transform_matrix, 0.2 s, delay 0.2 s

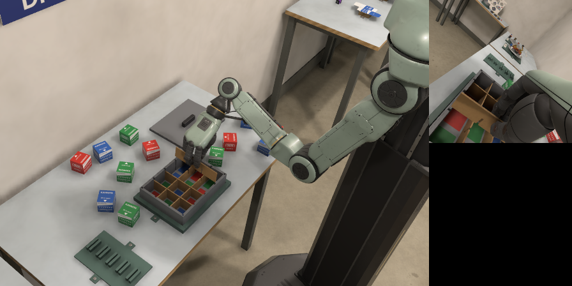R 309 -436 112, 16 -5 -99, 96 26 14, 0, tips 20 46 148, 31 63 149, 8 64 149, -13 52 68. Base. Camera 987 362 1189, -50 -53 -69, -78 62 9
matrix: -0.249 0.956 0.158 0.309 0.965 0.259 -0.045 -0.436 -0.084 0.142 -0.986 0.112; gripper: 0.000; thumb: 0.020 0.046 0.148; index: 0.031 0.063 0.149; middle: 0.008 0.064 0.149; ring: -0.013 0.052 0.068
base: 0.000 0.000 0.000

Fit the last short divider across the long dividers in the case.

matrix: -0.247 0.956 0.159 0.309 0.965 0.257 -0.046 -0.435 -0.085 0.142 -0.986 0.097; thumb: 0.022 0.059 0.144; index: 0.030 0.057 0.147; middle: 0.008 0.059 0.146
